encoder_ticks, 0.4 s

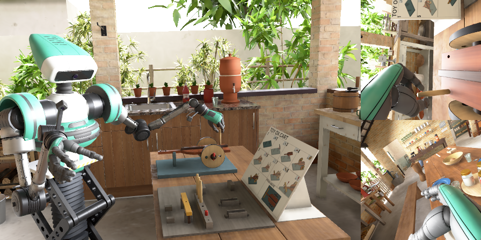R joints 16 7 9 137 -12 -75 86, 523 -327 351, 91 23 -34, 27 -96 8, 96, tips 15 -12 123, 21 106 124, 4 106 125, -13 107 122, -28 104 102. L joints 0 48 48 87 44 -69 -53, 383 735 192, 6 55 -83, -100 9 -2, 9, tips 15 -30 124, 15 -63 126, 7 -45 67, -10 -41 59, -21 -39 54. Torso joints 286. Base. Camera 1150 -837 603, -54 82 -19, 84 54 -4
2233,2131,2153,3608,1911,1198,3021,96,15,-12,123,21,106,124,4,106,125,-13,107,122,-28,104,102,2052,2594,2599,3043,2545,1261,1443,9,15,-30,124,15,-63,126,7,-45,67,-10,-41,59,-21,-39,54,286,0,0,2048

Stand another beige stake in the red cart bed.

2233,2131,2154,3608,1911,1198,3021,96,15,-12,123,21,106,124,4,106,125,-13,107,122,-28,104,102,2060,2615,2604,3053,2550,1232,1457,8,15,-30,124,15,-63,126,7,-43,72,-10,-40,65,-21,-39,57,286,0,0,2048
